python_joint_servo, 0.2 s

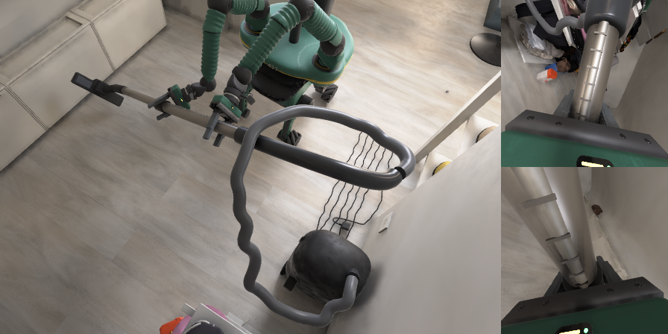R joints 3 53 12 99 45 -58 87, 722 -275 461, 82 -50 -29, 1 -49 87, 55. L joints -30 37 -17 88 64 -28 -167, 775 101 651, 94 21 -25, 33 -49 81, 42. Torso joints 134. Base. Camera 1175 502 1514, -40 -24 -88, -58 82 4
right.servo_j([0.049, 0.930, 0.213, 1.722, 0.792, -1.006, 1.512])
right.gripper.move(0.055)
left.servo_j([-0.523, 0.646, -0.296, 1.531, 1.124, -0.482, -2.909])
left.gripper.move(0.042)
torso.move(0.134)
base.move(0.000, 0.000, 0.000)

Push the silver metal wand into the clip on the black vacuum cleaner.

right.servo_j([0.048, 0.935, 0.216, 1.723, 0.796, -1.024, 1.534])
right.gripper.move(0.046)
left.servo_j([-0.533, 0.628, -0.303, 1.528, 1.164, -0.470, -2.965])
left.gripper.move(0.033)
